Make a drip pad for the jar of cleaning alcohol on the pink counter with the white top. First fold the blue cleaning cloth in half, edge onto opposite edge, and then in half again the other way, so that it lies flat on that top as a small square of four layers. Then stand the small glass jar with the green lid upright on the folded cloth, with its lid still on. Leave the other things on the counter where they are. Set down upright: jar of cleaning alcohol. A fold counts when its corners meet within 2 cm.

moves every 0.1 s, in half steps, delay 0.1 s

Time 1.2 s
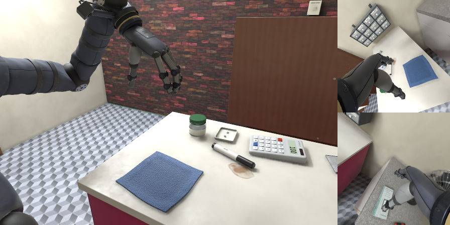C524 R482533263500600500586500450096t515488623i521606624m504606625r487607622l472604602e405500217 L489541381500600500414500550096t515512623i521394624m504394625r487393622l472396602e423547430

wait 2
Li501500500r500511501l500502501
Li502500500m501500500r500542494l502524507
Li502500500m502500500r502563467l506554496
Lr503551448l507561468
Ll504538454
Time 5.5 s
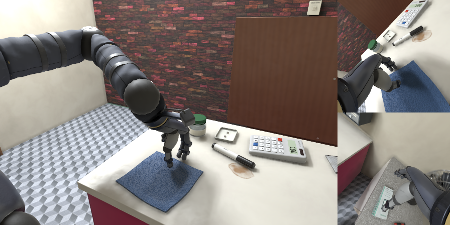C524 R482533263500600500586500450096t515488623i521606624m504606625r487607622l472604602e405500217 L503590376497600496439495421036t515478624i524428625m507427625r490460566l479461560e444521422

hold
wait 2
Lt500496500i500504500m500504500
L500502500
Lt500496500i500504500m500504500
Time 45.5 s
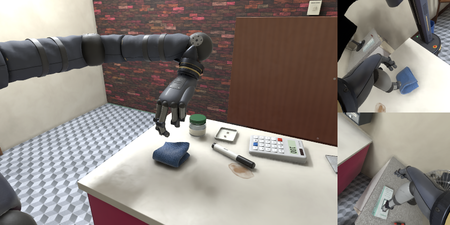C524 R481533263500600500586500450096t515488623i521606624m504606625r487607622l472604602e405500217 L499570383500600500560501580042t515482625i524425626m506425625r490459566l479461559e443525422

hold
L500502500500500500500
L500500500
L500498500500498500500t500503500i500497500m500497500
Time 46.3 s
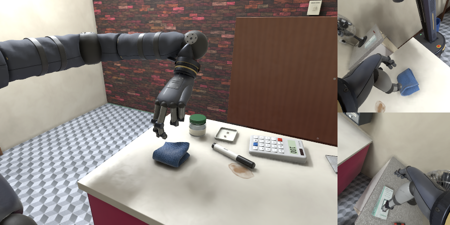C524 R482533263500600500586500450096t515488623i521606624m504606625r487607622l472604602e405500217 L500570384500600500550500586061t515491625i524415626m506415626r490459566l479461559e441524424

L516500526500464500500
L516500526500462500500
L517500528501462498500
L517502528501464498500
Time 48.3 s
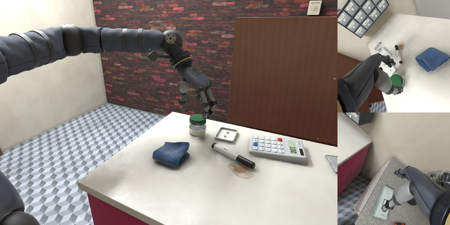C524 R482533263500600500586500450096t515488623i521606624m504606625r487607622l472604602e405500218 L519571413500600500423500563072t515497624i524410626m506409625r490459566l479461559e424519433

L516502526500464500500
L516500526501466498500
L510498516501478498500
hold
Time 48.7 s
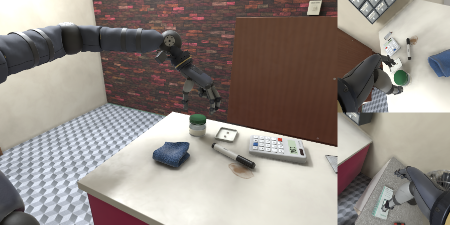C524 R482533263500600500586500450096t515488623i521606624m504606625r487607622l472604602e405500218 L523571419500600500408500540072t515497624i524410626m506409625r490459566l479461559e423518433

L500500500500498500500
hold
hold
L494516495
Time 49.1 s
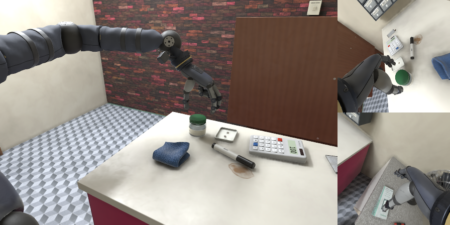C524 R482533263500600500586500450096t515488623i521606624m504606625r487607622l472604602e405500218 L524571420500600500407500536072t515497624i524410626m506409625r490459566l479461559e423517433

L489532490
L492538494502500501500
L496540498
L501542498
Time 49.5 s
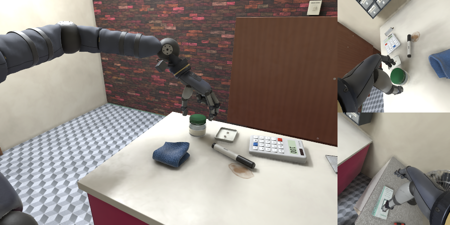C524 R482533263500600500586500450096t515488623i521606624m504606625r487607622l472604602e405500218 L522578418500600500407500536072t515497624i524410626m506409625r490459566l479461559e423517433

L500538500
L500524500
hold
hold
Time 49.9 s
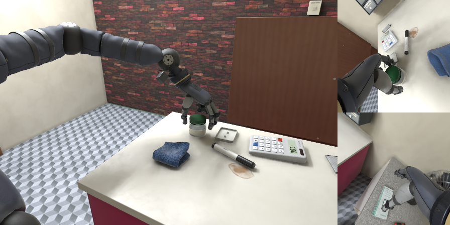C524 R482533263500600500586500450096t515488623i521606624m504606625r487607622l472604602e405500218 L523585418500600500407500537072t515497624i524410626m506409625r490459566l479461559e424518433

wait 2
Lt500496500i500503500m500504500
Lt500495500i500504500m500505500
Li500504500m500505500
Lt500496500i500504500m500505500
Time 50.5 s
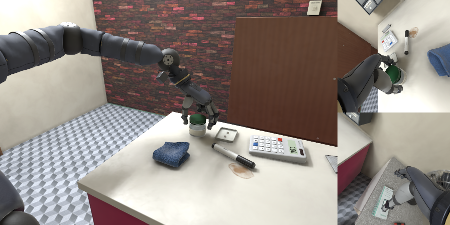C524 R482533263500600500586500450096t515488623i521606624m504606625r487607622l472604602e405500218 L523585418500600500407500537065t515493625i524413626m506413626r490459566l479461559e424518433

Lt500496500i500504500m500505500
Lt500496500i500505500m500505500
Lt500496500i500505500m500505500
Lt500496500i500505500m500505500
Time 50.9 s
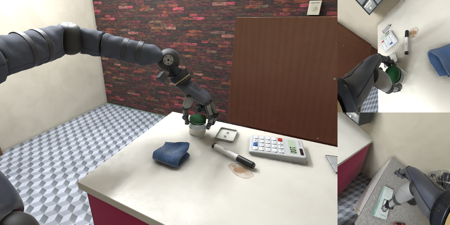C524 R482533263500600500586500450096t515488623i521606624m504606625r487607622l472604602e405500218 L523585418500600500407500537055t515489625i524419626m506419626r490459566l479461559e424518433

Lt500496500i500505500m500505500
Lt500501500i500505500m500501500
Lt500499500i500501500m500501500
Lt500491499i499503499m500504498r500500499l500500499
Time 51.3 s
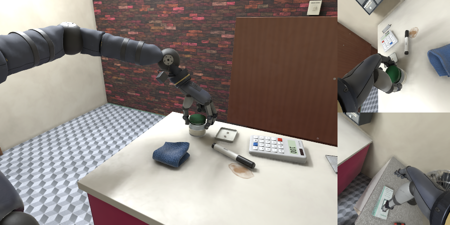C524 R482533263500600500586500450096t515488623i521606624m504606625r487607622l472604602e405500218 L523585418500600500407500537051t515489625i524423626m506422626r490459566l479461559e424518433

Lt501482498i499506499m500508498r500500497l500500497
Lt501478496i499509498m500510497l501500497
Lt501479497r500500497
Lt501479496i499511498m500512497r500500497l501499498
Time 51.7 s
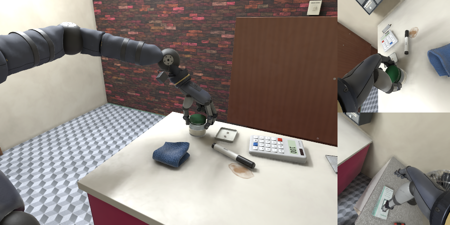C524 R482533263500600500586500450096t515488623i521606624m504606625r487607622l472604602e405500218 L523585418500600501407500537048t515486624i524423625m506422625r490459563l479461557e424518433

L498498499l500500498
Lr500500497l500500498
Ll500500498
Lr500499497l500499498
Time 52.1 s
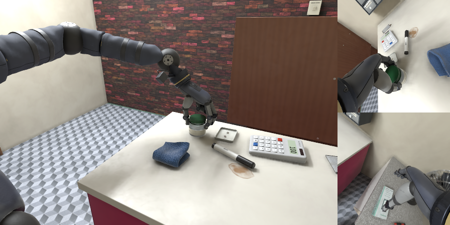C524 R482533263500600500586500450096t515488623i521606624m504606625r487607622l472604602e405500218 L522585418500600500407500537048t515486624i524424625m506423625r490460560l479461554e424518433

hold
hold
Lr499499498l500499498
hold
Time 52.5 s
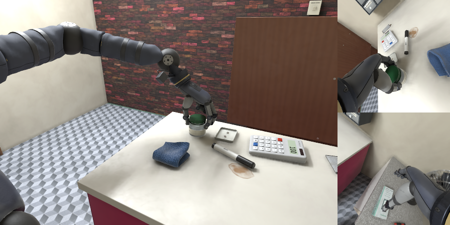C524 R482533263500600500586500450096t515488623i521606624m504606625r487607622l472604602e405500218 L522585418500600500407500537048t515486624i524424625m506423625r490459558l479460553e424518433

hold
L500468500
L499440497
L493426492e481500507
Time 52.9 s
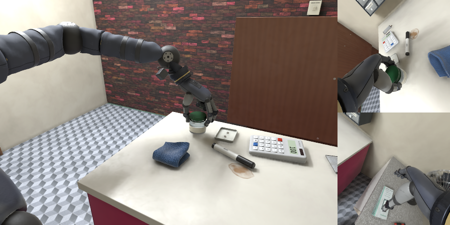C524 R482533263500600500586500450096t515488623i521606624m504606625r487607622l472604602e405500218 L523580418500600501407500536048t515486624i524424625m506423625r490458556l478459551e424518433

L487426481
L473446456
L458470431
L451486417
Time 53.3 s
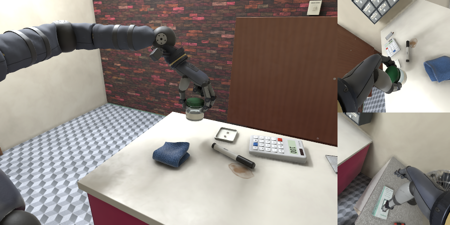C524 R482533263500600500586500450096t515488623i521606624m504606625r487607622l472604602e405500217 L518567411500600501407500536047t515486624i524424625m506423625r490458556l478459551e419516435

L448494415
L448502415
L451506418
L460516432
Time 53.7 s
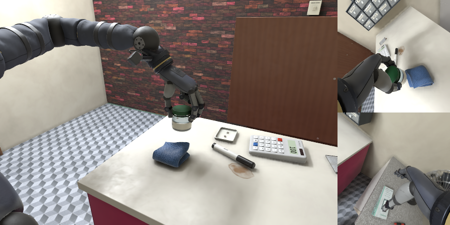C524 R482533263500600500586500450096t515488623i521606624m504606625r487607622l472604602e405500217 L507567393500600501407500536047t515486624i524424625m506423625r490458556l478459551e413512436

L469524449
L482516473
hold
L500500500
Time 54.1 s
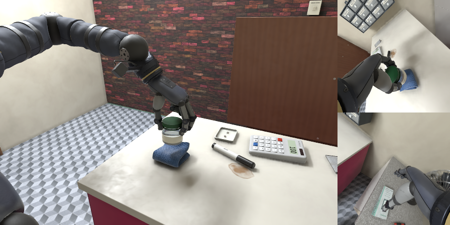C524 R482533263500600500586500450096t515488623i521606624m504606625r487607622l472604602e405500217 L501570384500600501407500536047t516486624i524424625m506423625r490458556l478459551e412511436

hold
L498502499
L498516499
L500530500
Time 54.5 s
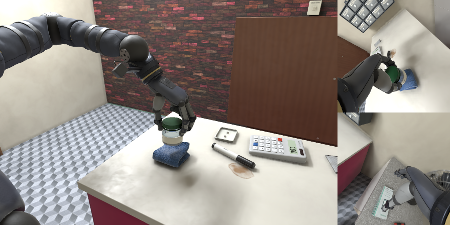C524 R482533263500600500586500450096t515488623i521606624m504606625r487607622l472604602e405500217 L501571384500600501407500536047t515486624i524424625m506423625r490458556l478459551e412511436

L500532500
L500526500
L498524499
L498520499
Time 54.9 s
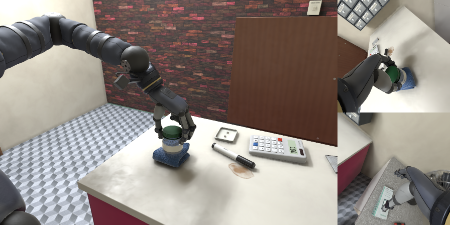C524 R482533263500600500586500450096t515488623i521606624m504606625r487607622l472604602e405500217 L501578384500600500407500537047t515486624i524424625m506423625r490458556l478459551e413511435

L500512500
hold
hold
Lt500484498i499507499m500509498r500499500
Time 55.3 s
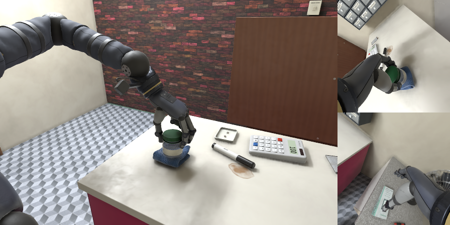C524 R482533263500600500586500450096t515488623i521606624m504606625r487607622l472604602e405500217 L501580384500600500407500537047t515486624i524424625m506423625r490458556l478459551e414511435

Lt500495500i500502500m500503500
Lt500501500i500499500m500499500r500501500
Lt500502500i500498500m500498500r500501500
Lt500503500i500497500m500497500
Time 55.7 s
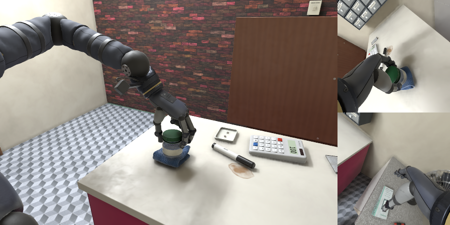C524 R482533263500600500586500450096t515488623i521606624m504606625r487607622l472604602e405500217 L501580384500600501407500537050t515488624i524423625m506422625r490458556l478459551e414511435

Lt500504500i500496500m500496500
Lt500510500i500488500m500489500r500500503l500500503
Lt500507500r500501503l500501503
Lr500501507l501502506
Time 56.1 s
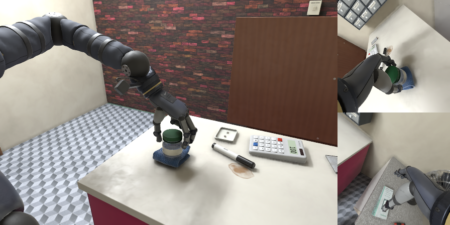C524 R482533263500600500586500450096t515488623i521606624m504606625r487607622l472604602e405500217 L501580384500600501407500537065t515495624i524415625m506414626r490459558l478459552e414511435

Li499497500l500501504
L498496499l500500503e494506504
L498474499r500500502l500500502
L500448500r500500502l501501502
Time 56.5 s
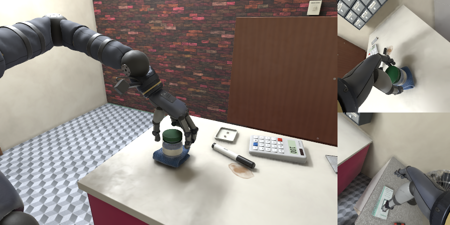C524 R482533263500600500586500450096t515488623i521606624m504606625r487607622l472604602e405500217 L501579384500600500407500537072t515497624i524410625m506410625r490460564l478460557e414512435

L496434500r500500502l501500501
L489428504l501500501
L473420509
L459416516l500500501
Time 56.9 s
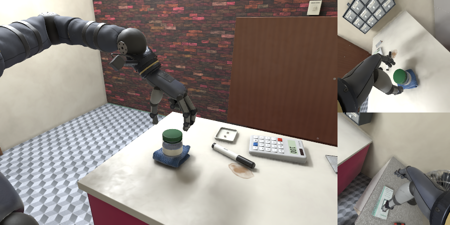C524 R482533263500600500586500450096t515488623i521606624m504606625r487607622l472604602e405500217 L500565385500600501407500537072t515497624i523410625m506410625r490460566l479461559e411511436

L456422519
L462438515e462502504
L479466507e479504503
L495488502
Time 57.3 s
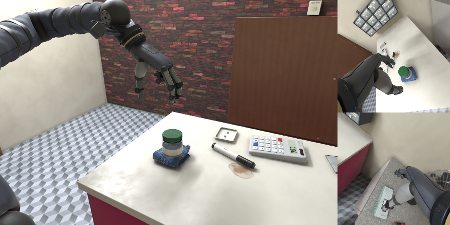C524 R481533263500600500586500450096t515488623i521606624m504606625r487607622l472604602e405500217 L491549388500600501407500536072t515497624i523410625m506410625r490460566l479461560e401509437

hold
L501502498
hold
hold
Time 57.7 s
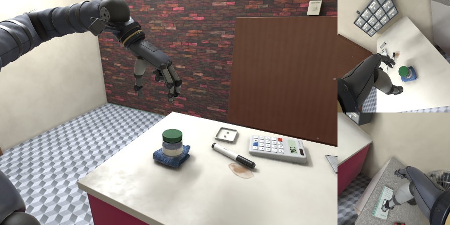C524 R482533263500600500586500450096t515488623i521606624m504606625r487607622l472604602e405500217 L491549388500600501407500537072t515497624i523410625m506410625r490460566l479461560e400509437

hold
hold
hold
hold
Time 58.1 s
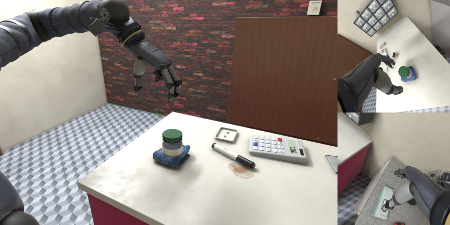C524 R482533263500600500586500450096t515488623i521606624m504606625r487607622l472604602e405500217 L491549388500600501407500537072t515497624i523410625m506410625r490460566l479461560e400509437

hold
hold
hold
hold
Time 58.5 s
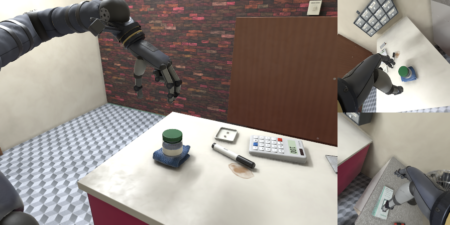C524 R482533263500600500586500450096t515488623i521606624m504606625r487607622l472604602e405500217 L491549388500600501407500537072t515497624i523410625m506410625r490460566l479461560e400509437

done
